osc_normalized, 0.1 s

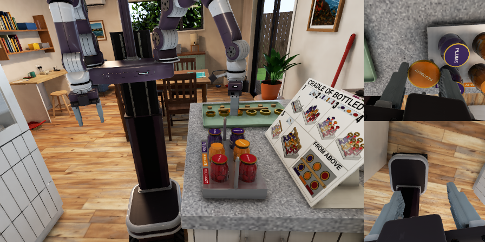R 363 -136 174, -1 0 -100, 23 -97 0, 68. L 397 432 176, -1 1 -100, 92 -40 -1, 49. Base. Camera 1096 170 480, -90 6 -43, 10 99 -6

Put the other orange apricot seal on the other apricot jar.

[0.000, 0.000, 0.000, 0.000, 0.000, 0.000, -0.44, 0.123, -0.097, -0.001, 0.001, -0.002, 0.054, 0.03, 0.000, 0.000, 0.000]
